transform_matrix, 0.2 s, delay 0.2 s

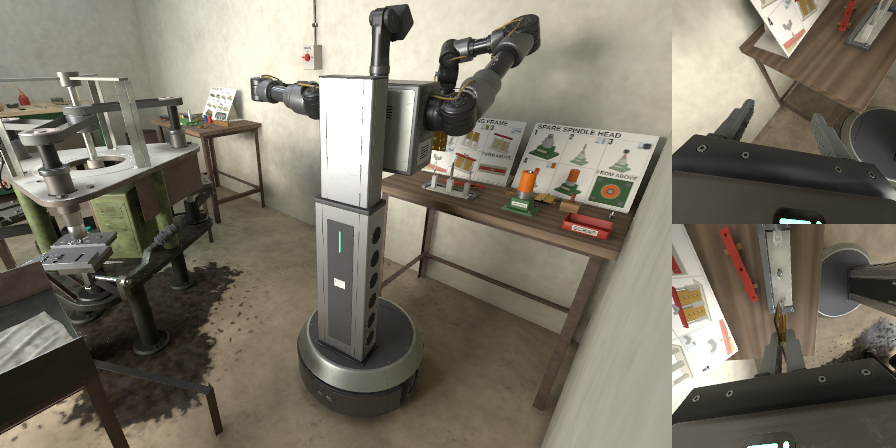R 411 -111 1060, 0 0 -100, -100 1 0, 8. L 474 309 1006, 47 -61 -63, -88 -31 -36, 80. Base. Camera -1023 -542 1330, 75 49 -44, 55 -83 0
right matrix: -0.006 -1.000 0.003 0.411 -1.000 0.006 0.003 -0.111 -0.003 -0.003 -1.000 1.060; gripper: 0.008
left matrix: -0.020 -0.881 0.473 0.474 -0.727 -0.312 -0.612 0.309 0.687 -0.357 -0.634 1.006; gripper: 0.080
base: 0.000 0.000 0.000

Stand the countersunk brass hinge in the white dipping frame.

right matrix: -0.132 -0.991 0.004 0.408 -0.991 0.132 0.002 -0.137 -0.003 -0.004 -1.000 1.039; gripper: 0.000
left matrix: -0.020 -0.881 0.473 0.473 -0.727 -0.312 -0.612 0.309 0.686 -0.357 -0.634 1.006
